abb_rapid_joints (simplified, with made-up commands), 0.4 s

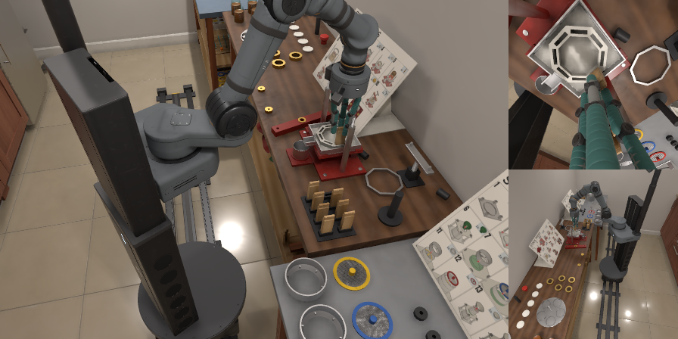R joints 40 -24 20 109 -16 59 -96, 501 -195 943, 0 0 -100, 90 -43 0, 23. Torso joints 721. Base. Camera -219 -708 1648, 42 55 -72, 79 -62 -1
MoveAbsJ [40.3,-24.2,19.6,109.4,-16.1,59.3,-96.2], v10, fine, tool0;
g_MoveTo 23.0;
Set_torso [721.4];
Set_base [0.0,0.0,0.0];

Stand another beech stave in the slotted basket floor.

MoveAbsJ [41.6,-25.1,11.3,114.0,-17.3,63.6,-98.0], v150, fine, tool0;
g_MoveTo 26.0;
Set_base [0.0,0.1,0.0];
